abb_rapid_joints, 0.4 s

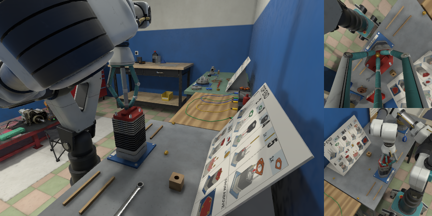R joints 112 19 -73 124 -65 100 -79, 269 14 184, 0 0 -100, 99 13 0, 18, tips 0 -16 199, 13 7 199, -13 8 199. Torso joints 259. Camera 611 -451 392, -37 86 -36, 92 39 -2
MoveAbsJ [112.0,19.3,-72.6,124.0,-65.5,100.0,-78.7], vmax, fine, tool0;
g_MoveTo 17.7;
Set_thumb [0.0,-15.6,199.1];
Set_index [12.8,7.5,199.4];
Set_middle [-13.1,7.9,199.4];
Set_torso [258.8];

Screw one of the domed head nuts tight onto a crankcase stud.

MoveAbsJ [112.1,19.4,-72.6,124.2,-65.4,99.8,-78.1], vmax, fine, tool0;
g_MoveTo 13.1;
Set_thumb [0.0,-11.6,199.1];
Set_index [8.8,5.5,199.3];
Set_middle [-9.1,5.8,199.3];
